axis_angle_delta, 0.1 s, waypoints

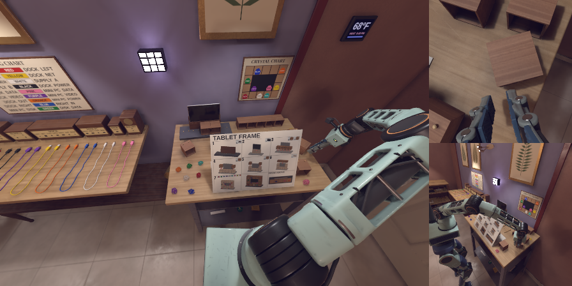R 526 -404 82, 22 22 -95, 70 -71 0, 21. Base. Camera -2 138 706, 67 2 -74, 3 -100 0

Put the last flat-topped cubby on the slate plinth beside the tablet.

position: 0.9 0.7 -3.5; rotation: 0.03 0.19 -0.98 0.3
base: 0.0 0.1 0.0
